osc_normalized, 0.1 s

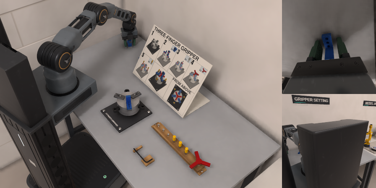R 656 87 16, 0 1 -100, 77 -64 0, 44. Base. Camera -525 -938 1162, 55 43 -72, 61 -79 -1

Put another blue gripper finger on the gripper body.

[0.000, 0.000, 0.000, 0.000, 0.000, 0.000, 0.92, 0.000, 0.000, 0.000]
